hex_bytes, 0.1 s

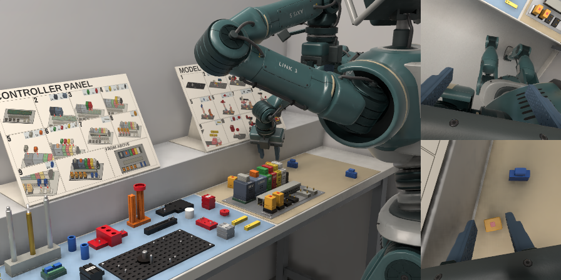R 209 550 1724, 17 86 47, 94 0 -34, 44. L 243 221 1140, 0 100 0, 53 0 85, 110. Base. Camera 1416, 0 28 96, 100 0 0

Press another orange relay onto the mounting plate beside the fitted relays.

7D47FF84F80080080098C800800800800800800000800800800
